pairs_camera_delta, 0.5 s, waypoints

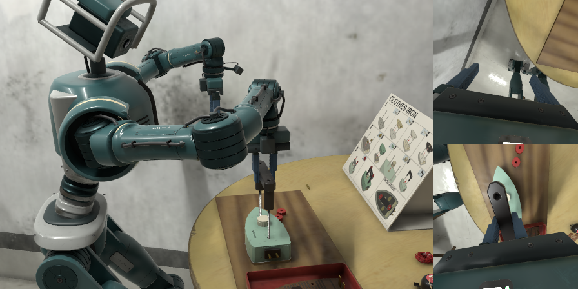R 115 78 1197, 3 94 35, 99 -7 9, 27. L -6 -102 1602, 3 94 35, 10 35 -93, 110. Base. Camera 1467, -4 -94 -35

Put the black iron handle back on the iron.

R: position x=+0 y=+19 z=+7 rotation rx=+0.0 ry=+0.0 rz=-0.1 grip=-26 | L: position x=+0 y=+0 z=+0 | base forward=+0 left=+0 turn_left=+0.0
